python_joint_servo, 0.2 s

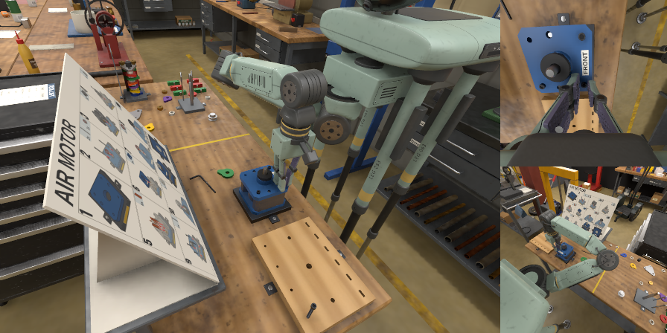R joints 46 105 -59 134 -57 100 8, 485 126 80, 0 0 -100, -100 6 0, 14. Torso joints 613. Base. Camera 812 504 524, -39 -66 -64, -89 46 7
arm.servo_j([0.805, 1.837, -1.024, 2.332, -0.993, 1.754, 0.146])
arm.gripper.move(0.014)
torso.move(0.613)
base.move(0.000, 0.000, 0.000)

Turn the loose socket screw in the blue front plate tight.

arm.servo_j([0.792, 1.818, -1.017, 2.330, -1.000, 1.774, -0.347])
